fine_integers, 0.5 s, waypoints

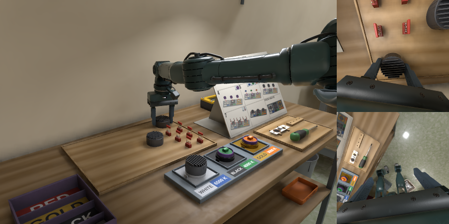R 399 -119 312, 0 0 -100, 0 -100 0, 110. L 467 620 27, 1 0 -100, -41 91 0, 60. Base. Camera -494 521 447, 93 7 -37, 8 -100 1
39897,-11934,31176,-31411,-6,0,11000,46673,62042,2730,-6583,30649,44,6002,0,0,0

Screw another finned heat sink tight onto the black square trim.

39898,-11933,31174,-31412,-6,1,11000,46489,61928,5029,-6847,30591,34,5240,-3,0,-5
